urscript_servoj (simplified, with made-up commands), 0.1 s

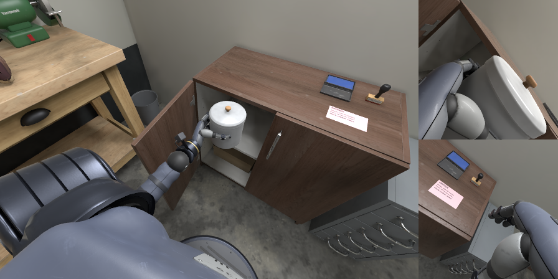R joints 107 51 -66 104 80 -101 50, 520 -235 1069, 0 0 -100, 100 0 0, 96, tips 15 -12 123, 21 106 124, 4 106 125, -13 107 122, -28 104 102. L joints -19 15 3 117 0 -7 105, 511 252 755, 77 -63 3, -63 -77 -1, 96, tips 15 15 120, 20 -117 116, 3 -118 118, -13 -117 115, -29 -110 98. Torso joints 518. Camera 113 43 1223, 51 35 -78, 56 -83 0
right: servoj([1.8751, 0.8913, -1.1554, 1.8202, 1.3989, -1.7608, 0.8675])
right: rq_move(0)
right: set_thumb([0.015, -0.012, 0.123])
right: set_index([0.021, 0.106, 0.124])
right: set_middle([0.004, 0.106, 0.125])
right: set_ring([-0.013, 0.107, 0.122])
right: set_little([-0.028, 0.104, 0.102])
left: servoj([-0.3323, 0.2573, 0.0555, 2.0442, 0.0043, -0.1141, 1.8339])
left: rq_move(0)
left: set_thumb([0.015, 0.015, 0.120])
left: set_index([0.020, -0.117, 0.116])
left: set_middle([0.003, -0.118, 0.118])
left: set_ring([-0.013, -0.117, 0.115])
left: set_little([-0.029, -0.110, 0.098])
set_torso([0.518])

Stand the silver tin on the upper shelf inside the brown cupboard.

right: servoj([1.8753, 0.8932, -1.1547, 1.8229, 1.3997, -1.7610, 0.8685])
left: servoj([-0.3305, 0.2490, 0.0379, 1.9125, 0.0101, 0.0314, 1.8170])
left: set_thumb([0.017, -0.016, 0.125])
left: set_index([0.021, -0.104, 0.122])
left: set_middle([0.005, -0.109, 0.120])
left: set_ring([-0.013, -0.115, 0.116])
left: set_little([-0.030, -0.109, 0.099])
